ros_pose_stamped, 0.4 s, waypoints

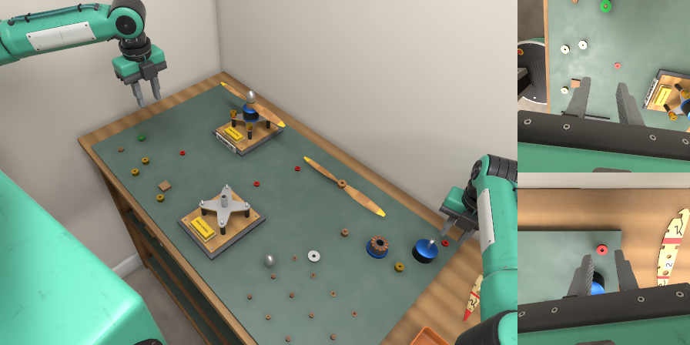R 751 -400 55, 0 0 -100, 0 -100 0, 29. L 539 366 217, 0 0 -100, 99 -17 0, 35. Base. Camera 109 -305 769, 54 40 -74, 61 -79 1
right_pose: {position: {x: 0.7512, y: -0.3995, z: 0.0553}, orientation: {x: 1.000, y: -0.002, z: -0.002, w: 0.000}}
right_gripper: {position: 0.0289}
left_pose: {position: {x: 0.5393, y: 0.3659, z: 0.2171}, orientation: {x: -0.764, y: -0.645, z: 0.000, w: 0.000}}
left_gripper: {position: 0.0349}
base: {forward: 0.0000, left: 0.0000, turn_left: 0.000}

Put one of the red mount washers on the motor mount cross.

right_pose: {position: {x: 0.7509, y: -0.3974, z: 0.0238}, orientation: {x: 1.000, y: -0.002, z: -0.001, w: 0.000}}
left_pose: {position: {x: 0.5397, y: 0.3656, z: 0.2170}, orientation: {x: -0.764, y: -0.645, z: 0.000, w: 0.001}}
base: {forward: 0.0000, left: -0.0001, turn_left: 0.000}
